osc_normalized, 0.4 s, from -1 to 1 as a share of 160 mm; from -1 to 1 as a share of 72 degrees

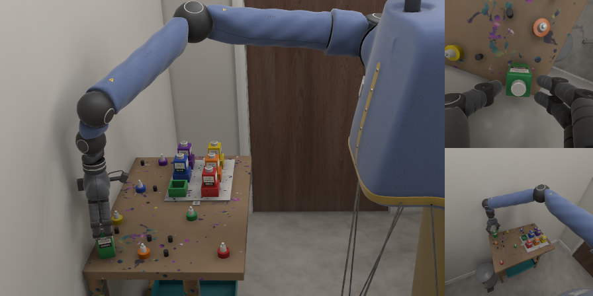R 886 162 103, 5 2 -100, -30 95 0, 53, tips 0 -38 176, 15 37 178, -15 37 178. Base. Camera 412 1325 946, 9 -88 -46, -100 -7 -6

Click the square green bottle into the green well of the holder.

[0.004, 0.000, -0.127, 0.000, 0.000, 0.000, 0.62, 0.000, 0.094, -0.024, 0.000, -0.069, -0.018, 0.000, -0.076, -0.018, 0.000, 0.000, 0.000]
